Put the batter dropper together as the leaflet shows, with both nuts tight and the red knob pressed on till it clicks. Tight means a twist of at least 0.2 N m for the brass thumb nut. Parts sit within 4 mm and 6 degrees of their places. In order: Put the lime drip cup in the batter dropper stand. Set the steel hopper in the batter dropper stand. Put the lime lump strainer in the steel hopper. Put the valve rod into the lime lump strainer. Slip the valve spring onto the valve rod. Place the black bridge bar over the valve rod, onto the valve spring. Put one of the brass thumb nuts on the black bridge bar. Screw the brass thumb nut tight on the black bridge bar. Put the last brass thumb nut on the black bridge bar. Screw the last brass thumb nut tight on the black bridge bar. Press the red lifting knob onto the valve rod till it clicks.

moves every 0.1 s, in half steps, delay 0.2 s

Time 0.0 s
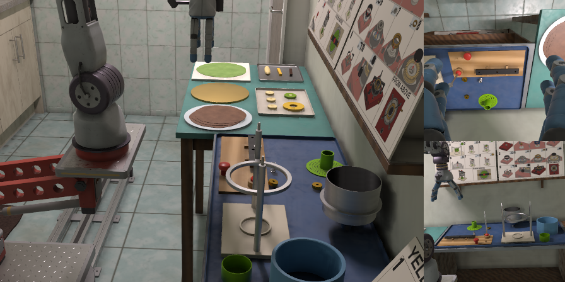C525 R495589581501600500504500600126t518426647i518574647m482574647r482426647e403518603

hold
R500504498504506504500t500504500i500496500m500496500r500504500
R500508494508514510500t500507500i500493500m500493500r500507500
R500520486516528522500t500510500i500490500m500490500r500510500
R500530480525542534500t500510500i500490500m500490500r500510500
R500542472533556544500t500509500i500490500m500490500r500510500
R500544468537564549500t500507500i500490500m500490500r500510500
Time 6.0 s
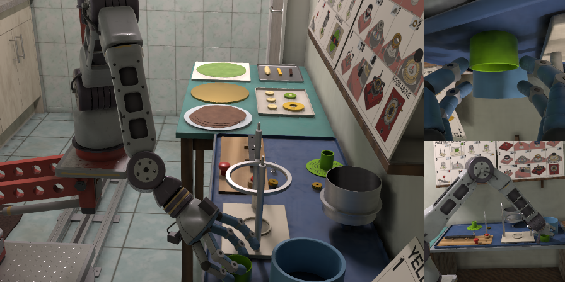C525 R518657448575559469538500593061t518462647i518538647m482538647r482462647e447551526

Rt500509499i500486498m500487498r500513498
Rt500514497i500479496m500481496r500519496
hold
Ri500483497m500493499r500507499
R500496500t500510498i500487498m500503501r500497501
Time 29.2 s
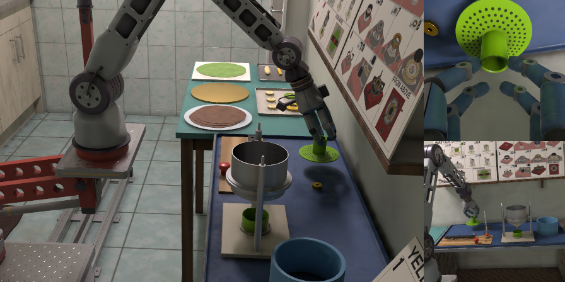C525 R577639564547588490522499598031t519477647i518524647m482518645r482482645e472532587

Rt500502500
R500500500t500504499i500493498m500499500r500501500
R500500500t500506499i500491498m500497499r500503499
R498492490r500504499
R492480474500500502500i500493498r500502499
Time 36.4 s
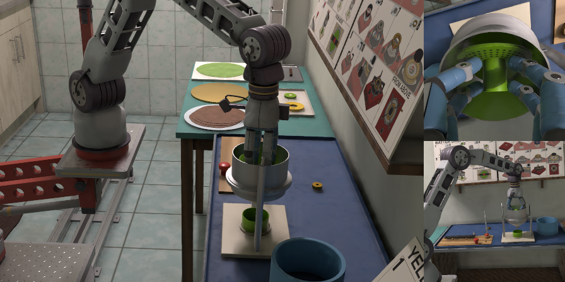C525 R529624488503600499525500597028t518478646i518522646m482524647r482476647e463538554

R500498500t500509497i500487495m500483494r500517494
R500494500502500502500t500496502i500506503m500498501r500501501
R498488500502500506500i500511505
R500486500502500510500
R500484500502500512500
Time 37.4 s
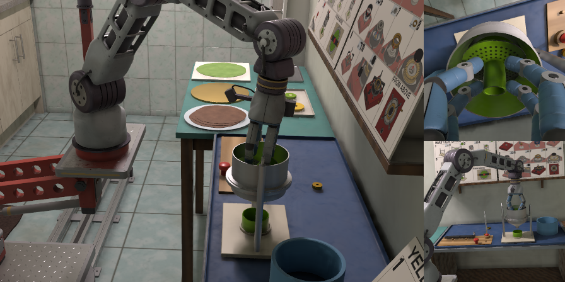C525 R528620488491600503524500597026t518479647i518521647m482523647r482477647e467542551

hold
Rt500498500i500502500m500497499r500503498
Rt500495500i500505500m500501499r500499499
Rt500495500i500506500m500502499r500498499
R500502500t500496500m500503499r500497500
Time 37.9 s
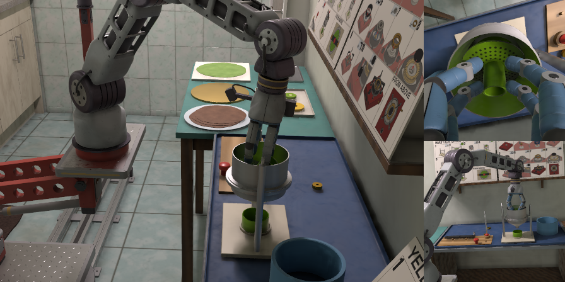C525 R528620488491600503524500597032t518476647i518524647m482523647r482476646e467542551

Rm500503499
Rm500502500r500498501
hold
hold
R500502500498500496500
R502512500494500474500
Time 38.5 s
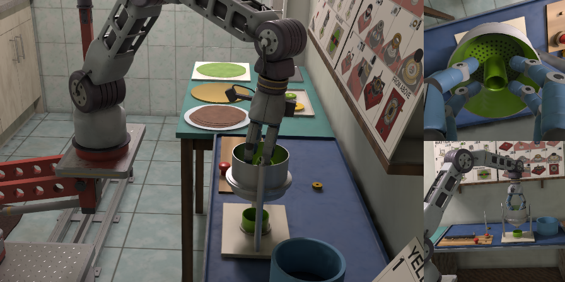C525 R528620488491600503524500597038t518473647i518527647m482527646r482473647e467542551

R504518500489500454500
R502512500491500464500
R502506500496500484500
hold
hold
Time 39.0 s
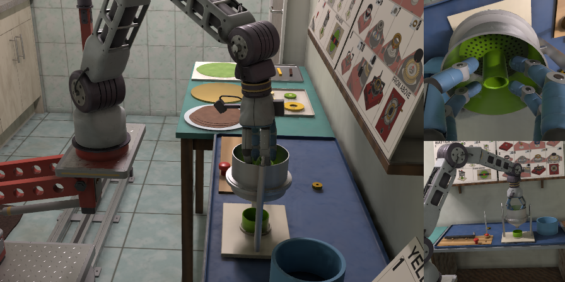C525 R529623488513599497524500597038t518473647i518527647m482527646r482473647e459535556

R498498500502500512500
R496496502504500524500
R496498502506500528500
R496496500508500528500
R496498500508500528500
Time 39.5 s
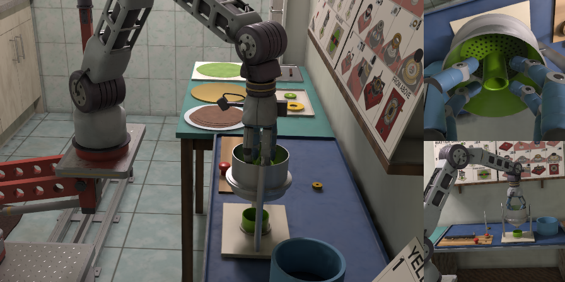C525 R528622488501600499524500597038t518473647i518527647m482527646r482473647e463538554

R496498502506500526500
R496498502504500518500
hold
R500500500
hold
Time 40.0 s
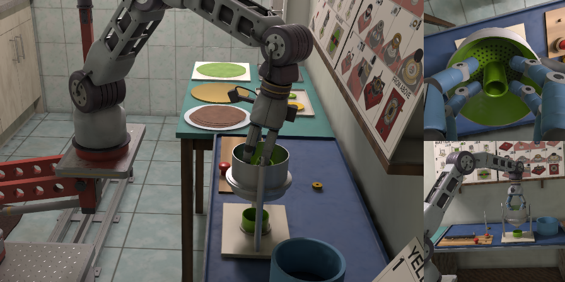C525 R527622489483598505524500597038t518473647i518527647m482527646r482473647e470544550

hold
hold
R502502500
R504506500
hold
R502502500
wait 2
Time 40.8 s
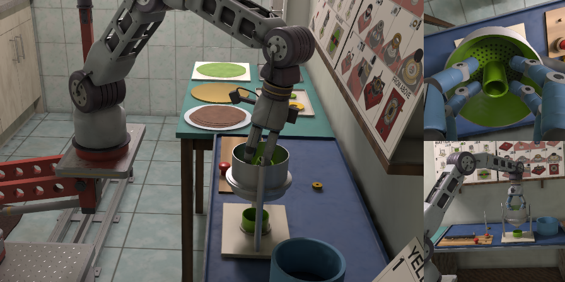C525 R527622489483599505524500597037t518473647i518527647m482526646r482474647e470545549

Rt500502500i500498500m500499500r500502500
Ri500499500r500501500
Rt500504499i500494499m500495499r500506499
Rt500508498i500488497m500488497r500512497
Rt500512496i500482494m500483495r500518494
Rt500509497i500486495
Rt500496502i500507503m500499501r500501501
Rr500500501
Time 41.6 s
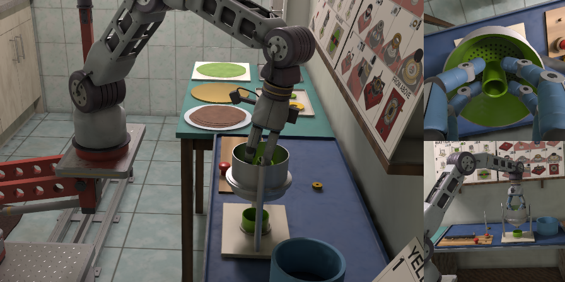C525 R527622489483599505524500597008t518486643i518510642m482523646r482477646e470545549

R500498500
R500494500500500504500
R498490500502500508500r500502499
R496490500502500512500m500498500r500503499
R492492500504500516500r500501500
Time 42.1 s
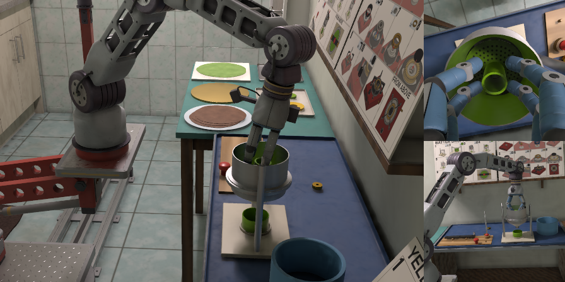C525 R527621489480598505524500597028t518478647i518522647m482523647r482477647e471546549

R492496502504500520500
R492502502504500520500
R496506500504500516500
R500510500502500510500
R500512500502500506500
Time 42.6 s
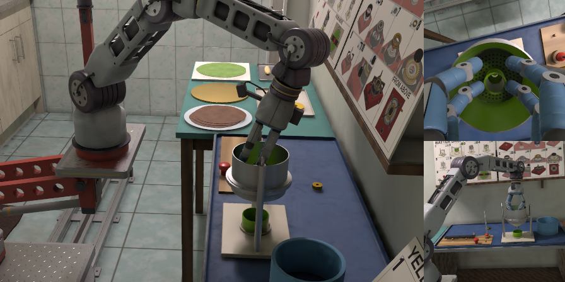C525 R525621489465593509524500597028t518478647i518522647m482522647r482478647e476552546

R500514500
R500516500m500501500
R498516500m500499499
Rr500502499
Rm500497499
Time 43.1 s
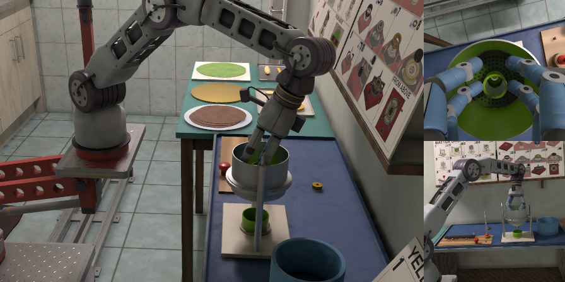C525 R525624489464593509524500597028t518478647i518522647m482525647r482476647e478553545

Rm500497499
Rm500496499
Rt500498500i500502500m500498499r500500499
R500502500500502500500t500495500i500505500m500501499r500496499
R500500498500504500500t500495500m500502499
Ri500506500m500503499r500495499
R500500500500498500500m500503499r500494499
Ri500507500m500503499r500493499
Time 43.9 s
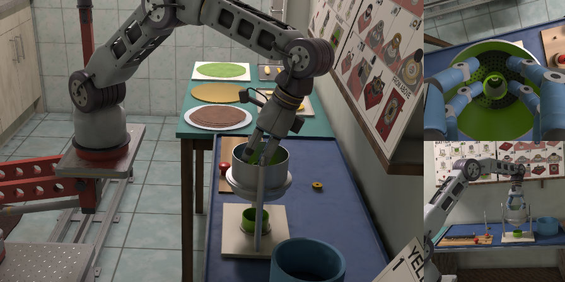C525 R525624489464593509525500597034t518473647i518523646m482525646r482477646e477553545

R502498500i500508500m500504499r500492500
R502486500i500509500r500491500
R500466500i500510501m500505500r500490501
R500436500i500510501r500490500
R502418506500500500500i500502501m500500501r500498501
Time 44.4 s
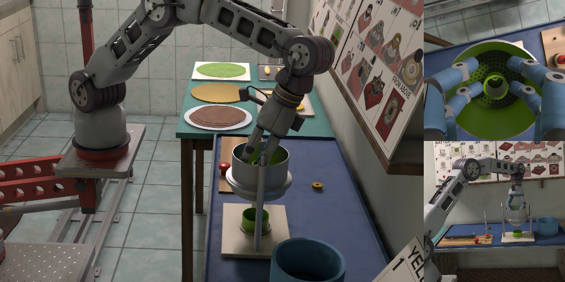C525 R525620489465593509524500597040t518473647i518528646m482528646r482471646e477553546

R513412536498496492500i500497500m500498501r500503500
R523420572496492484500i500495500r500505500
R526444604496488476500r500504500
R524478620496486474500
R518508626496486474500
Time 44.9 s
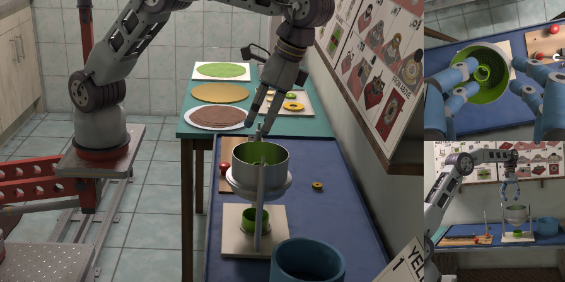C525 R529601502474596505519500598040t518473647i518528647m482528647r482472646e471541557

R516532620498486474500
R516552608500486474500
R515560590500488478500
R511552564500492484500
R507534538500494490500
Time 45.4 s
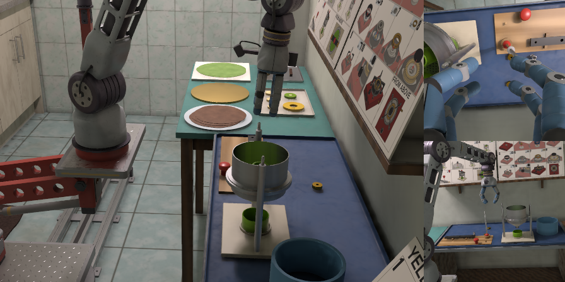C525 R535612533497600500506500600039t518473647i518528647m482527647r482472646e457527577

R504516518
hold
hold
hold
R500512500500500498500t500503500i500496500m500496500r500503500
R502524500t500507500i500493500m500495500r500507500
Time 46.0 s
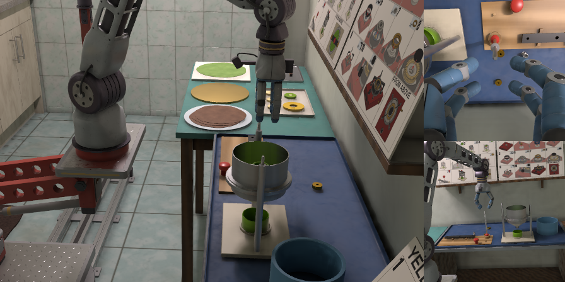C525 R536615537500600500504500600039t518473647i518528647m482527647r482472646e456526579

R502540500t500510500m500495500r500510500
R502548502t500505500i500495500m500495500r500504500
R502544502t500504500i500495500m500495500r500505500
R502532502t500501500i500499500m500499500r500501500
R502516502t500505499i500494498m500494498r500506498
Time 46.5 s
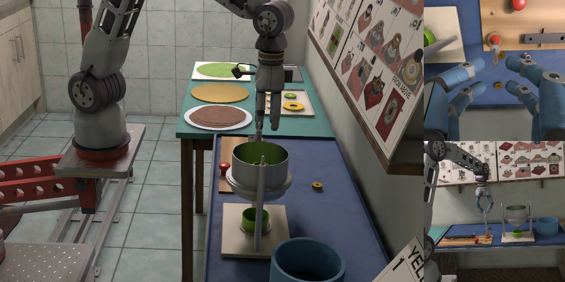C525 R536624537500600500504500600022t518481647i518520647m482521647r482480646e458527578

R502506500t500501500i500499500m500498500r500501500
Rt500502499i500496499m500496499r500503499
Rt500499501i500500501m500500501r500499501
Rt500501501r500500501
R498500500t500504501i500497501m500497501r500503501
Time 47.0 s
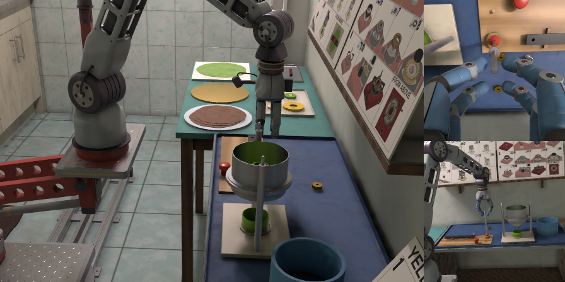C525 R536626537501600500504500600016t518484646i518516646m482517646r482484646e459528577

Rt500505500i500495500m500495500
Rt500506500i500495500m500494500r500505500
Rt500506500i500494500m500494500r500505500
Rt500506500i500495500m500495500r500505500
Rt500501500i500499500m500494500r500505500
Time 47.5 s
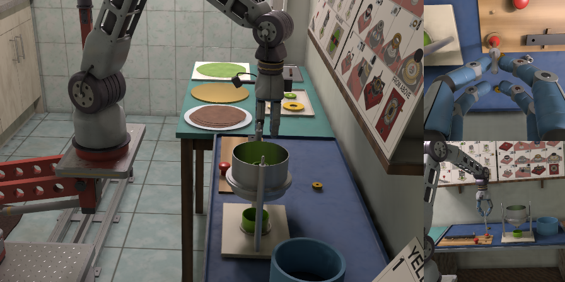C525 R536626537501600500504500600006t518490647i518512647m482511647r482488647e459527577

Rt500500499i500500499m500494500r500505500
R500500500t500504498i500496498m500498499r500501499
Rt500509497i500490497m500494497r500506497
R500498500t500513495i500484493m500488493r500512493
R500490500t500514494i500480491m500485492r500516492
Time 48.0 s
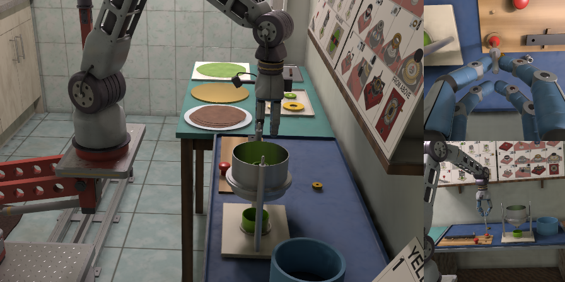C525 R536626537501600500504500600004t518492647i518512647m482506646r482492646e459527577

R500478500i500479491
R500460500r500514493
R500446500i500480491
R498442500
R500446500
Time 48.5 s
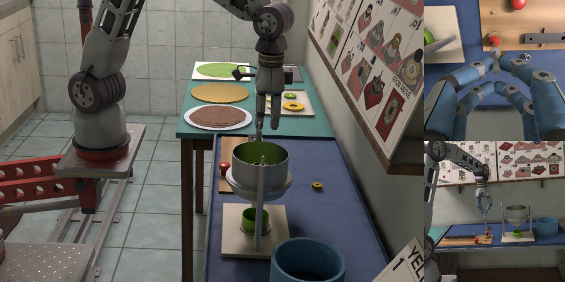C525 R536617537501600500504500600002t518493647i518511647m482505646r482494645e457526579

R500456500
R500468500
R500484500
hold
hold
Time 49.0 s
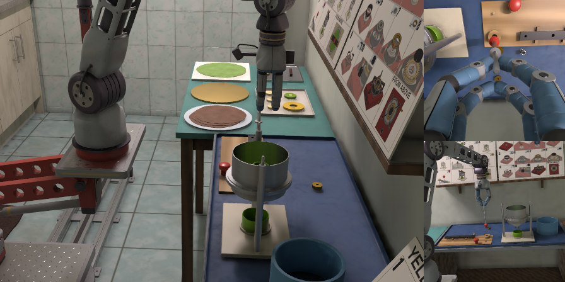C525 R536609537501600500504500600002t518493647i518511647m482505646r482494645e454525580

R502492492
R506482482500502500500
R510466470500504498500
R511452460498506496500
R513432446496508492500
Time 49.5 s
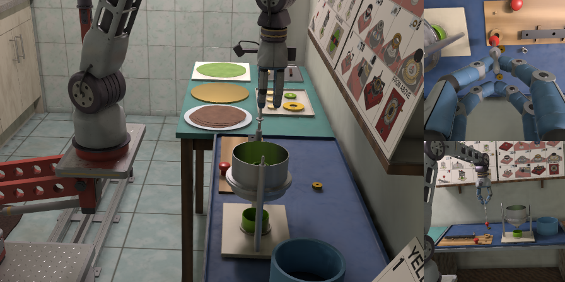C525 R537604532502600500506500600002t518493647i518511647m482505646r482494645e455526578

R515420434496510492500
R511410424494512492500
R507410418494512494500
R495420412496514496500
R487444408498514500500
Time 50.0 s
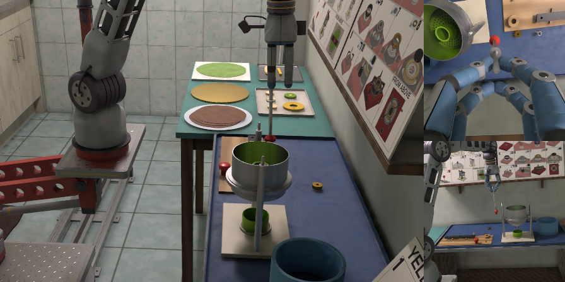C525 R540584516507600495515504599002t518493647i518511647m482505646r482494645e458528572

R479470408502514504500
R477494414504512508500
R477514424506510508500
R479524438506508508500
R485526456506506506500
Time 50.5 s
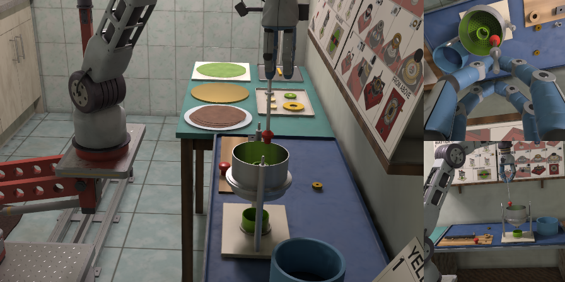C525 R535577493503600497526502597002t518493647i518511647m482505646r482494645e465538556

R492520474504504504500
R496510488
hold
hold
hold
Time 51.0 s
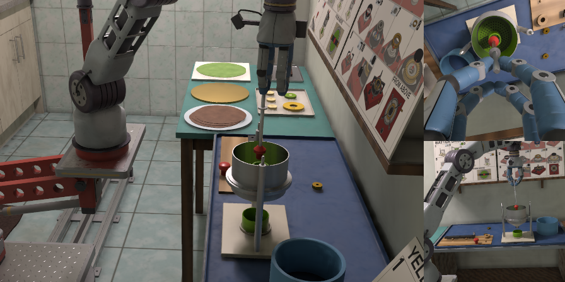C525 R532581487500600500529500596002t518493647i518511647m482505646r482494645e467542551

R502508502
R504518504
R504524504
R504522502
R504522502
